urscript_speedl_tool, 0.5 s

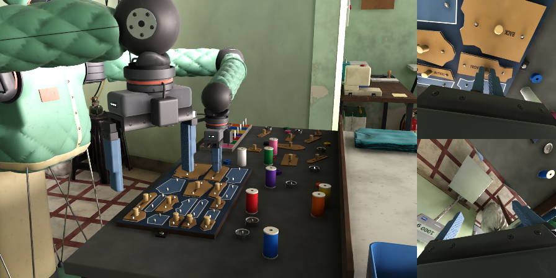R -81 208 577, 0 100 0, 78 0 63, 110. L 20 414 1189, 0 100 0, 28 0 96, 11. Camera 1250, 0 27 96, 100 1 0

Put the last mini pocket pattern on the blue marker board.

speedl(in_tool([0.000, 0.000, 0.000, 0.00, 0.00, 0.00]), a=5) # right
rq_move(1) # right
speedl(in_tool([0.000, 0.000, -0.012, 0.00, 0.00, 0.00]), a=5) # left
rq_move(194) # left
